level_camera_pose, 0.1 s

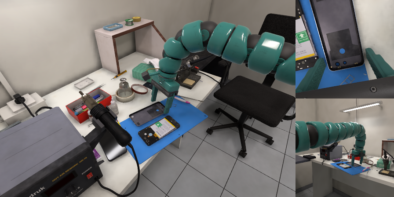R 40 444 499, -18 98 -11, -55 0 84, 79. Camera 472, -1 64 77, 100 2 0
R510611375482598489445500584079

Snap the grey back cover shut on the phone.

R510612374
